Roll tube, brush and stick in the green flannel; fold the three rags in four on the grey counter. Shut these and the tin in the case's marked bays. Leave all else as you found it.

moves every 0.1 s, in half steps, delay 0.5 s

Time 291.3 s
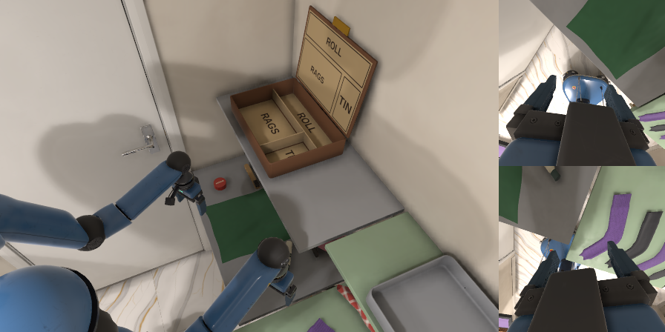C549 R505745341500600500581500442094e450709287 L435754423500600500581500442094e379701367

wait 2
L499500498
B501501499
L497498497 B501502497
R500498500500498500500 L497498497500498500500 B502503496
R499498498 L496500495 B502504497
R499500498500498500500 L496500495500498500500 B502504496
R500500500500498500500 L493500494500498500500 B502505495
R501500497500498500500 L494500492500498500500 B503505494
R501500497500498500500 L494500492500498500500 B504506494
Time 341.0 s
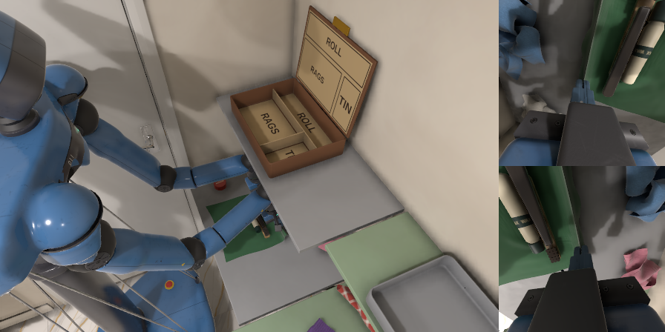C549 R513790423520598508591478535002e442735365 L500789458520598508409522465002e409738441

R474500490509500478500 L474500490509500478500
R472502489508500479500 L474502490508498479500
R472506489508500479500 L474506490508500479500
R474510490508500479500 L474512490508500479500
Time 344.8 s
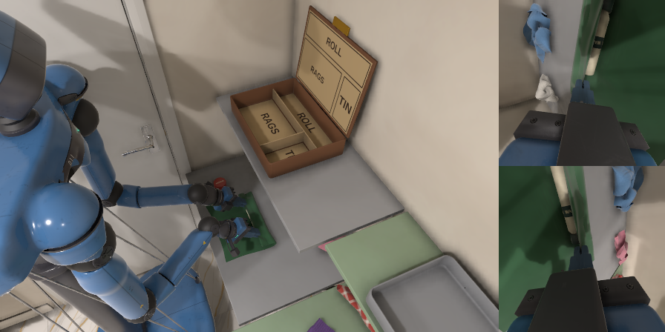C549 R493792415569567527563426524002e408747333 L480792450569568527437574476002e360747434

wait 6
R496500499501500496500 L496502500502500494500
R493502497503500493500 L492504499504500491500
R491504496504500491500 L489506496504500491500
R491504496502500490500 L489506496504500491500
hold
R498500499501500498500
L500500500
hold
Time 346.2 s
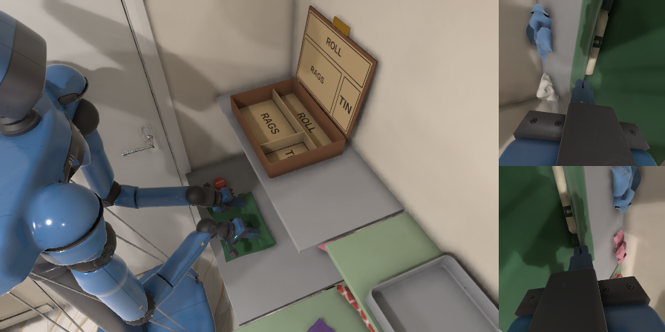C549 R492793415571565528560424523002e407747332 L479792450572564528440577477002e358747434

R500500500500500500516 L500500500500500500516
hold
hold
hold
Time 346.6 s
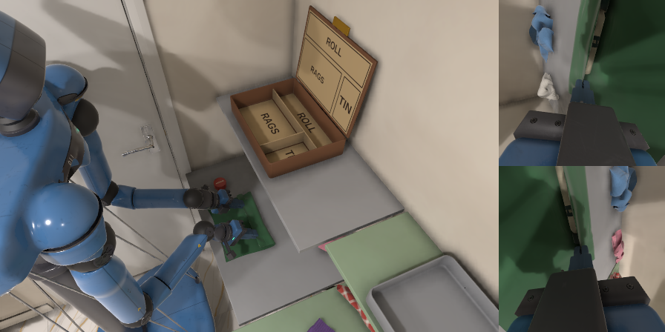C549 R491793415573562528557421523002e406747331 L478793450574561528443579478002e355746435

hold
hold
hold
hold
hold
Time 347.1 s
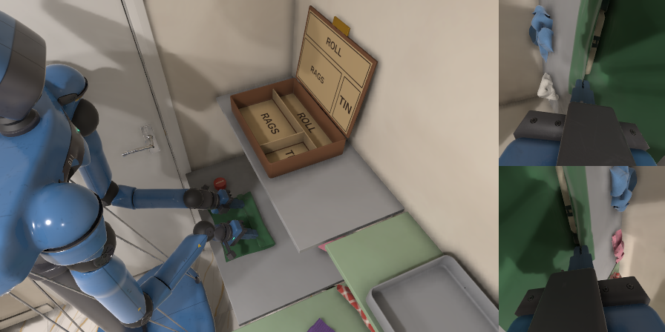C549 R491793415573562528557421523009e406747331 L478793450574562528443579478002e355746435

hold
hold
hold
hold
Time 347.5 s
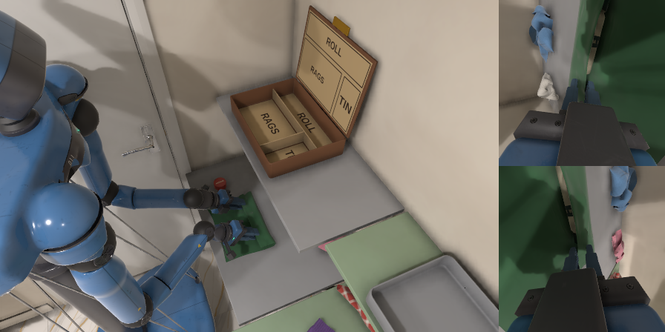C549 R491793415573562528557421523018e406747331 L478793450574561528443579478018e355746435

R489502496499502504509 L487502495499500502509
R476504491497502507510 L471504491497500507510
R463502486494500515500 L460502487493500517500
R455498483492500525500 L457498483490500526500
R457496483490500531500 L460496482488500530500
R465496486488500532500 L465494484488500530500
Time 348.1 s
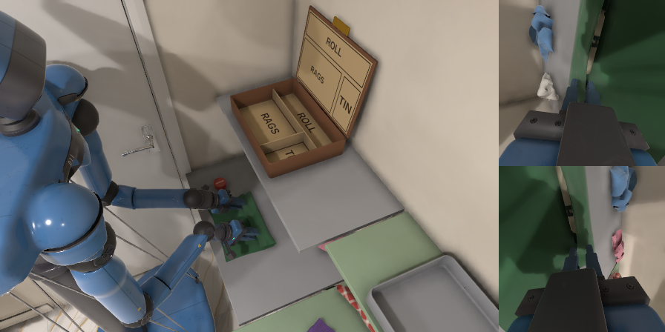C549 R491793415573562528557421523018e406747331 L478793450574561528443579478018e355746435

R470496488488500532500 L468494488488500530500
R472494489488500530500 L470496488488500532500
R472494489488500530500 L472496489488500532500
R474496490488500532500 L474494490488500530500
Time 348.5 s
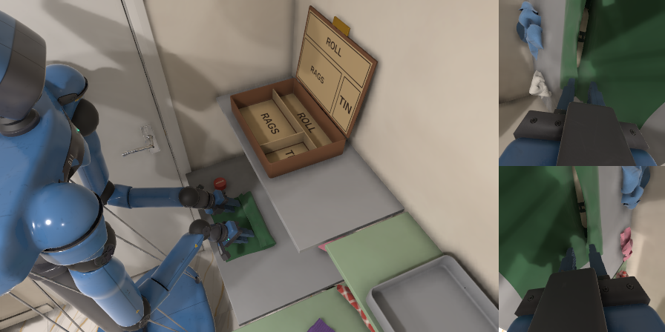C549 R484794412566571525566429525028e405747328 L470794447566571525434570474028e352746435

R474498490488500532500 L474498490488500530500
R474500490488500530500 L474500490488500532500
R472504489488500530500 L474506490488500532500
R471510491488500530500 L472510489488500530500
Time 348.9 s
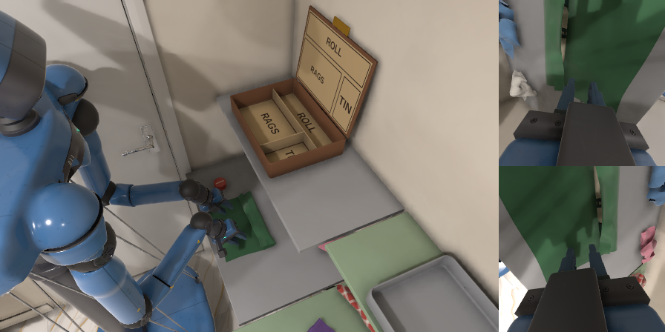C549 R476793409547586518581449530028e406747331 L462793444547586518420551469028e355746435

R474514490489500528500 L474512490492500527500
R479514492491500522500 L479512492491500522500
R483512493493500517500 L485512494493500519500
R489508496495500513500 L489510496495500513500
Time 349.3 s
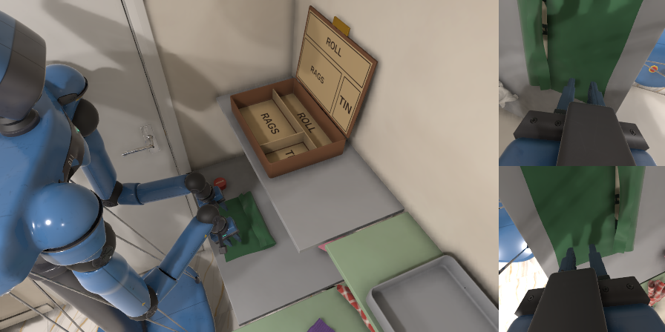C549 R470792407526596510590472534028e409747336 L456792442526596510410528465028e362747434

hold
L498500499499500502500
hold
hold
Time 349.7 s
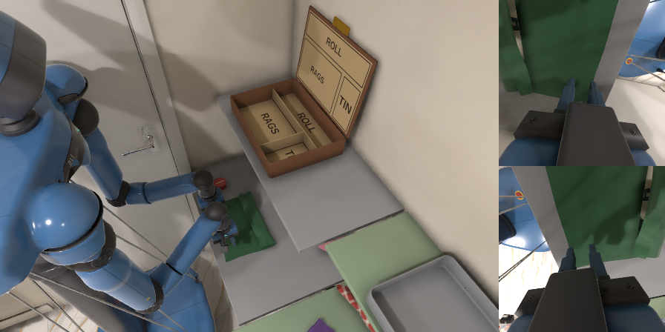C549 R465795405506600503593494536028e413747340 L451795440506600502407507464028e368747434

R510494495499500502503 L506494513500500500503
R525488490499500502506 L511488528499500502506
R542482486499500502500 L521482540
R551478485499500502509 L527478547499500502509
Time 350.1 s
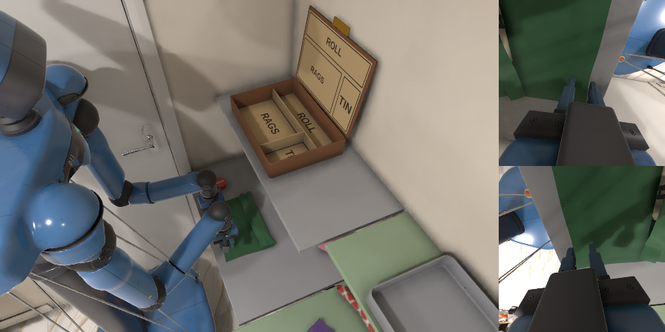C549 R463796404500600500593500536028e414747342 L450796439500600500407500464028e370747434

R554480489497500501500 L532480545
R553482495497500501503 L535484542500500504503
R551488502499500504500 L540488535500500504500
R550494509499498504500 L545492528499500504500
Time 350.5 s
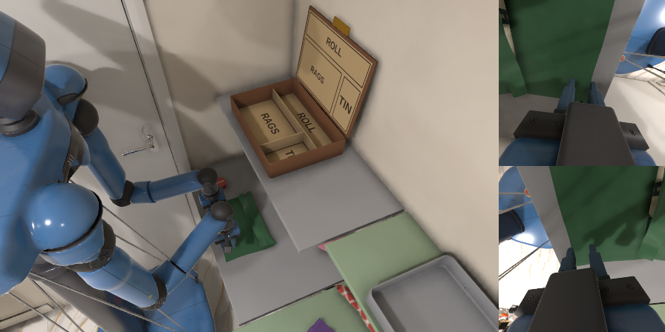C549 R466795403499600500593501536028e415747342 L451795442500600500407500464028e372747435

R554498517498498506500 L551496524497500507500
R558498522496500509500 L556498522496500509500
R556498522496500511500 L556500522496500509500
R548502519496500509500 L548502519496500509500
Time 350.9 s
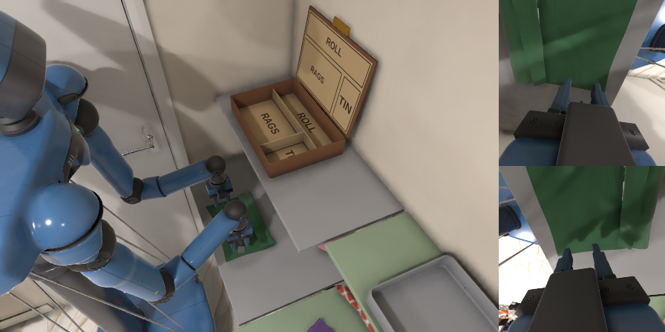C549 R477790401498600499593502536040e422745347 L458791452498600499407497464040e382746437

R532510512497500507500 L532510512497500507500
R517518507 L517518507499500504500
R507522503499500502500 L507522503499500502500
R502520501 L502520501
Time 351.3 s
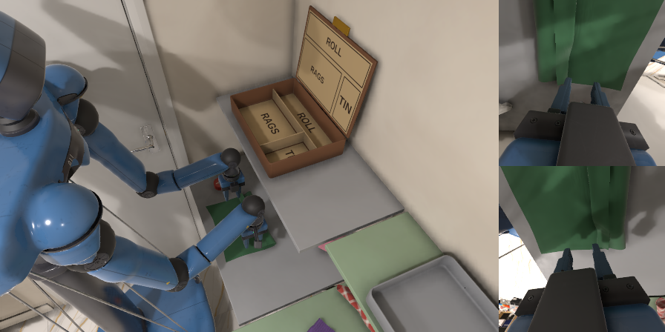C549 R489790404492600497593508536040e433741355 L469790457492600497407492464040e396743441

R500514500 L500514500
hold
hold
hold
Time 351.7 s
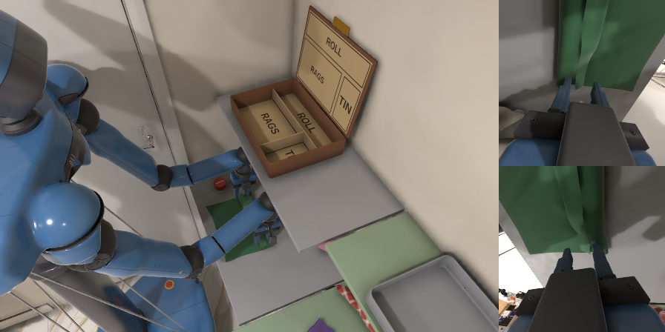C549 R497792407486599495592515536040e442736361 L476792460486599495408485465040e407739444

hold
R496500499 L496500499499498502500
R493502497497502501500 L493502495
R489502496 L490502494
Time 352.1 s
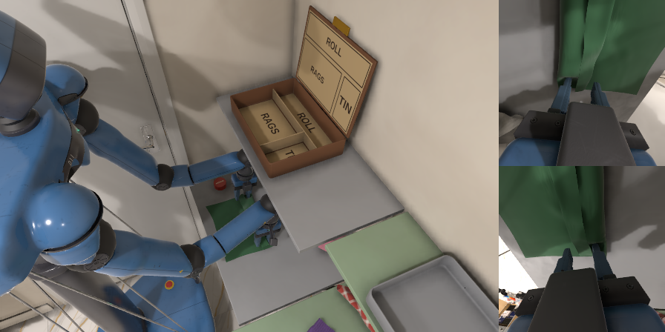C549 R497795407486599495592515536040e443736361 L477795461486599494408485465040e408738444

R487502495 L488502493
R485500494 L485502494
R487498495 L485500494
R487500495 L487498495
R489500496 L489498496
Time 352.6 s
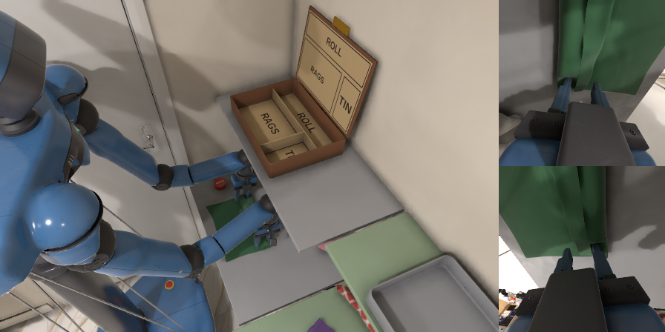C549 R497795407485599494592516536040e442736361 L476795460485599494408484464040e407738444

R491498496 L491500496
R493500497 L494500498
hold
hold
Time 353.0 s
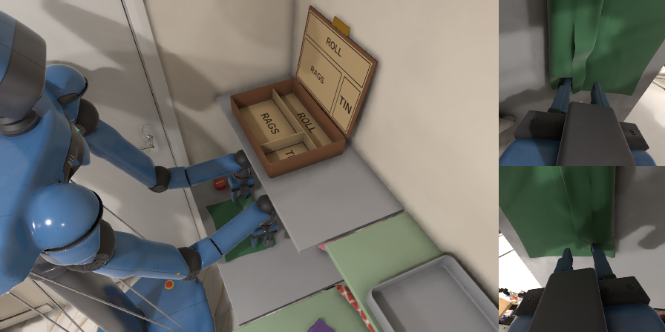C549 R494796406485599494592516535040e440738359 L473796459485599494408484464040e404740443

hold
R496498505 L500498494
R492496510 L500498489
R490496513 L500496483
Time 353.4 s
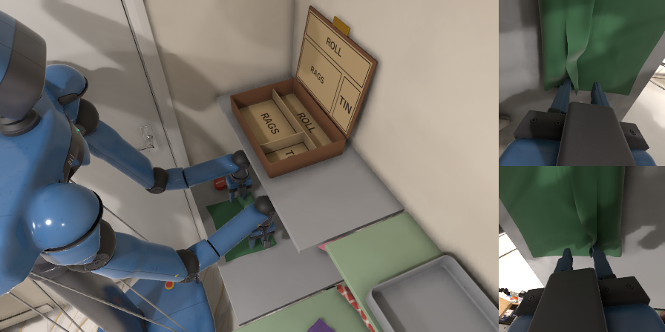C549 R492796405485599494592516535040e438739358 L471796458485599494408484464040e402741443

R490496515503500499500 L502496479
R489496517 L502496477502502501500
R488496519 L504496478
R488496519 L504496478
R488498519 L504498478
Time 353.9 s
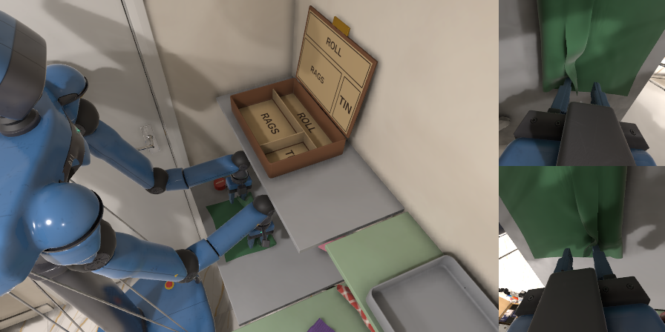C549 R491795406485599494592516535040e438739359 L471796457485599494408484464040e402741442

R491498518 L505498481
R492498516 L504498484
R493498512 L502498488
R497498507 L504498491
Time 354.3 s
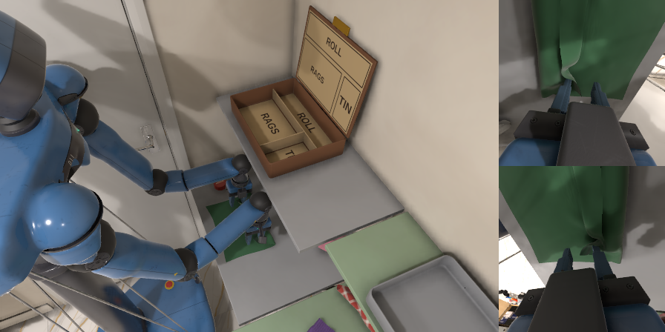C549 R489795410486599495592515535040e437739360 L472795452485599495408484465040e402741441

R497498507 L503498493
hold
hold
hold
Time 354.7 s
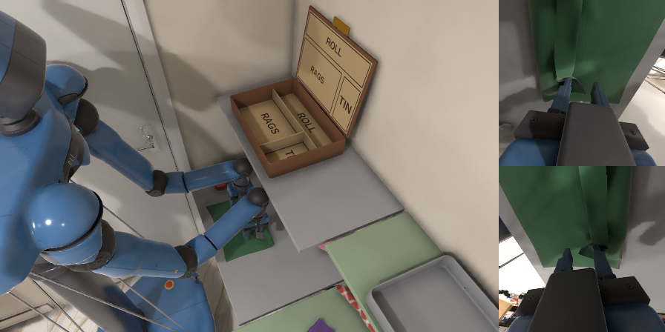C549 R486794414486599495592515535040e437738362 L473794448485599495408484465040e403741439

R494502504 L498502493497502497500
R489506500504496501500 L492506493495502496500
R485508494 L485510494
R484510487504496501500 L481510499496504499500
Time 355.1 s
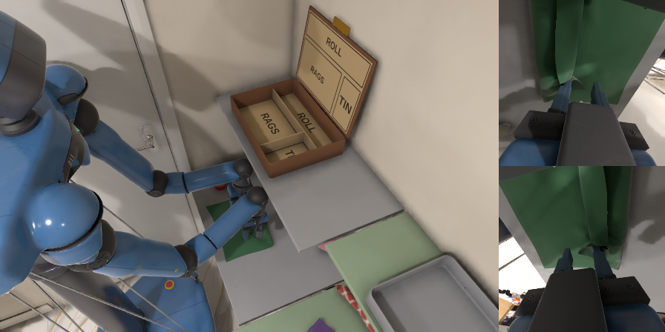C549 R486794414486599494593515534040e437738362 L473794448484599496408484463040e403741439

R489510479 L479508509
R495506474 L479506515
R496504471 L478504517498500499500
R496500471 L478502517
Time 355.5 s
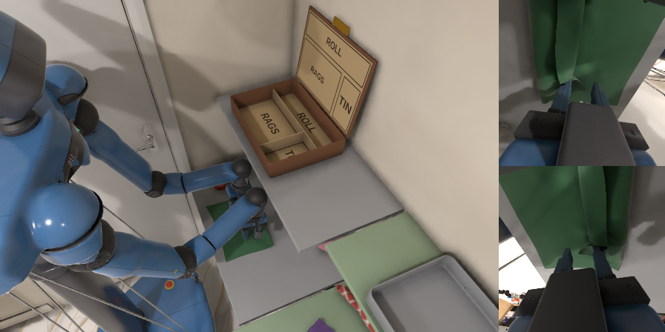C549 R485795413486599494592515535040e436738361 L472795447486599495408485464040e401741439

R493500474501500498500 L476498517501500496500
R490498475501500496500 L476498512
R488496476502500494500 L476496508502500494500
R486494482502500494500 L476494506502500494500
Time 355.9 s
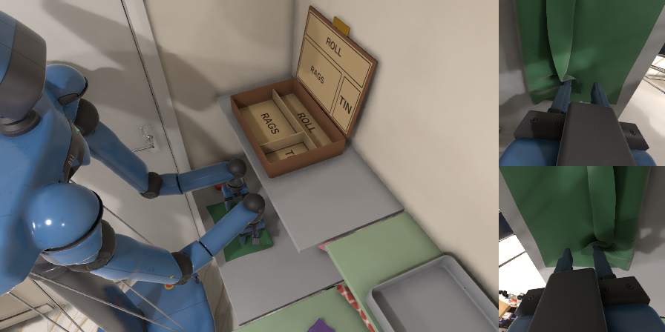C549 R483797409485599496592515537040e433741357 L467797449486599494407485465040e397743439

R484492485501500492500 L478492502503500493500
R484490487501500492500 L480492501503500493500
R485488488503500493500 L479488498503500493500
R485484490504500491500 L479484498503500493500
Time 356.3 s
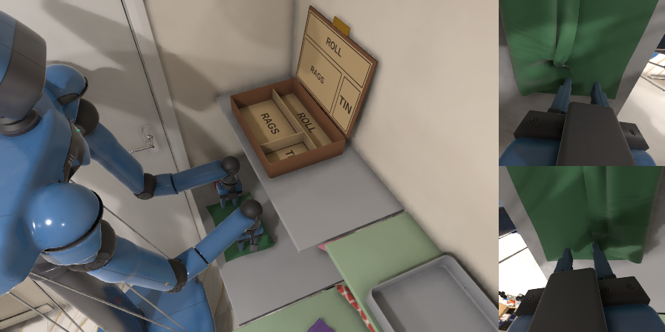C549 R481797403487599496592513537040e429743353 L462797452488599494407487465040e392744439

R484484492503500493500 L482484497503500493500
R486486492502500494500 L484486496503500493500
R490488494502500494500 L488488498502500494500
R493492495 L492492499
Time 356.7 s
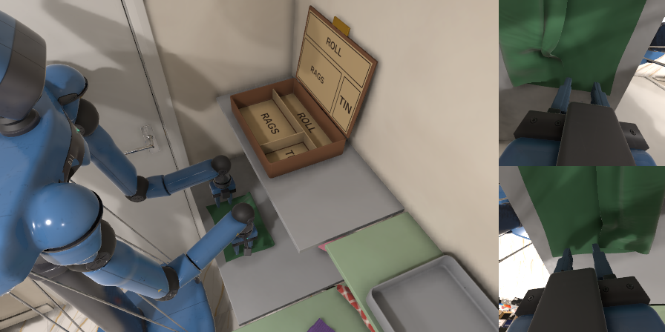C549 R478795400493600498593507537040e424745348 L457795453494600496407493465040e384746438

R496496499
L500498500
hold
hold
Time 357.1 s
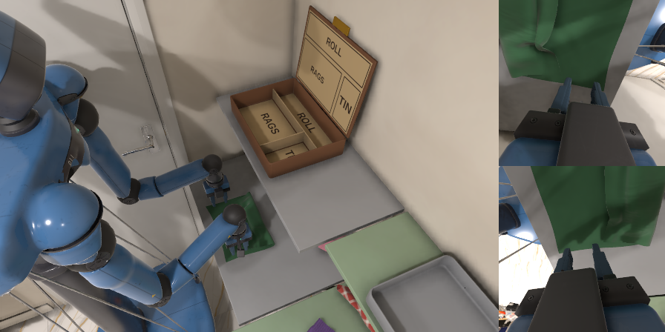C549 R475791398499600500593501537040e419746344 L453792452500600498406500465040e377747436

R496498500500508500500 L497500497501492498500
R494500500500518500500 L494500493503482499500
R489500500500526500500 L491500490502474501500
R486500499500532500497 L490502487499468502497
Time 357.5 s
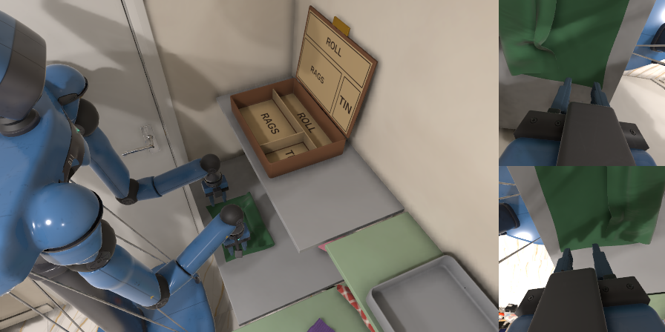C549 R474791397500600501593500537040e417746343 L453791452501600498406500465040e376747436

R485502501500534500500 L490502487500464500500
R485504501500536500500 L492502488500464500500
R487502501500536500500 L491502490500466500500
R487502499500534500500 L491502490500466500500
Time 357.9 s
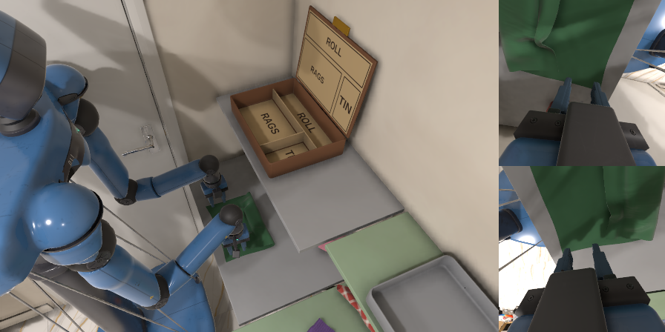C549 R473791397500600501596500528040e417747342 L452791451501600500410501456040e375747436

R487502499500534500500 L491502490500464500500
R487504501500536500500 L491502490500464500500
R489504502500536500497 L493504491500466500500
R489502500500534500500 L493504491500466500497
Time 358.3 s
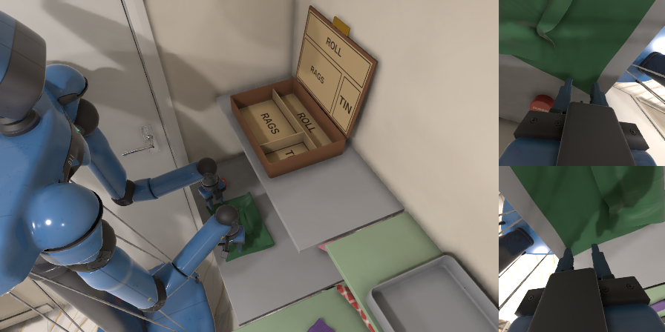C549 R470791397500600501600500502037e415747341 L450791449501600500425500434037e372747435

R491502501500534500500 L493504491499464502500
R490504503500534500500 L495502492500464500500
R489506502499536502500 L495504492500466500500
R489506500499536502500 L495504492500466500500
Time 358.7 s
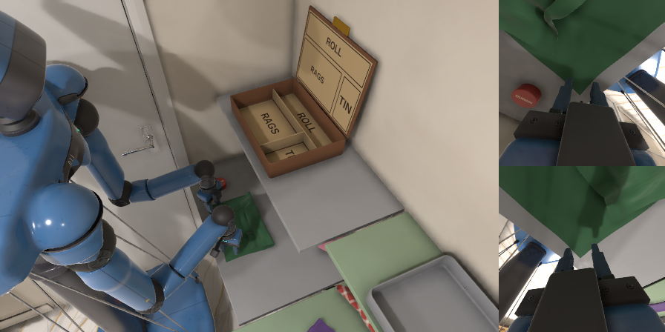C549 R467792398500600501597500475037e413747340 L448792446501600500445501416037e370747434

R491504501500534500500 L495506492500466500500
R491506501500534500500 L494506493500466500500
R491506501500536500500 L494506493500464500500
R491506501500536500500 L496508494500464500500
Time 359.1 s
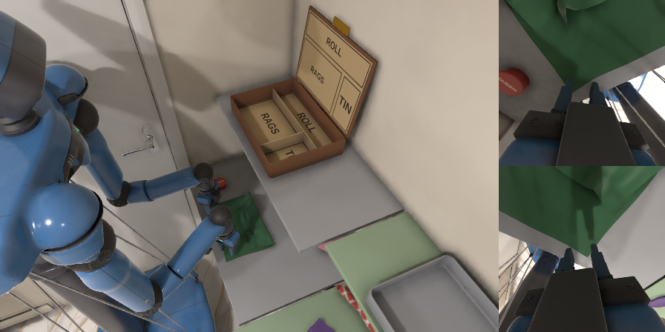C549 R465793398500600500587500450034e412747339 L447793445501600500470501405034e368747434

R492508503500534500500 L496508494500464500500
R492508503500534500500 L496508494500466500500
R495506502500530500500 L498506495500470500500
R496506500500526500500 L498506495500474500500
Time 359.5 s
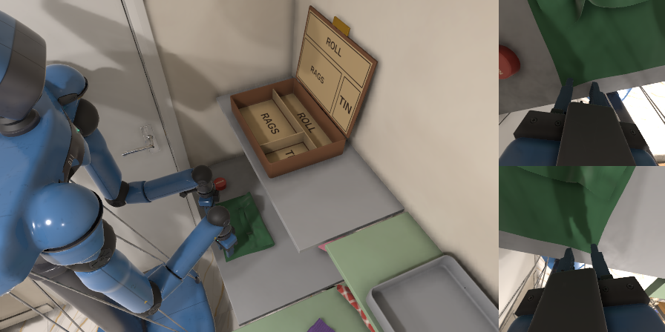C549 R463794398500600500570500429034e412747338 L446794443500600501496501400034e367747434

R496504500500520500500 L497504497500480500500
R497504501500514500500 L499504497500486500500
R499502502500508500500 L500502500500492500500
R500500500 L500500500
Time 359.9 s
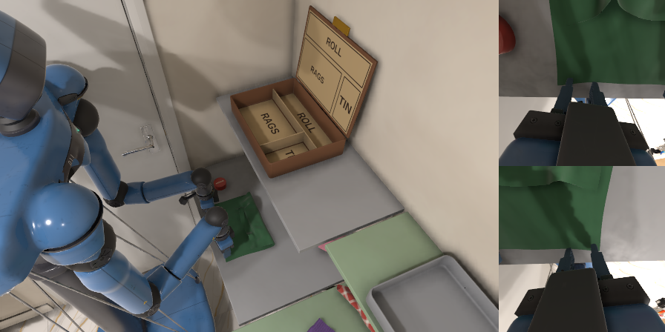C549 R461796399500600500549500413034e411747337 L445796442500600501523501403034e366747434

hold
hold
R499506502 L501506503498502499500
R499512502502500501500 L504512506
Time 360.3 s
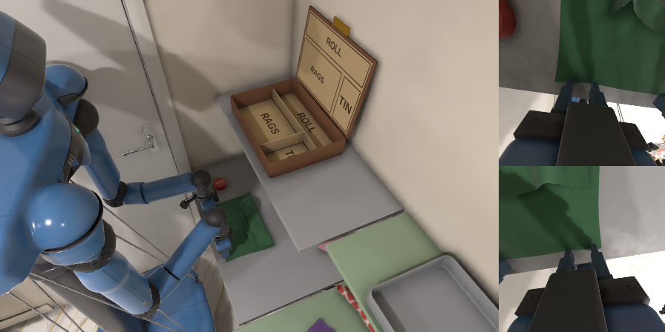C549 R460797399500600500536500407034e411747337 L444797441500600501536501407034e365747434

R499510502
hold
hold
hold
R500500500
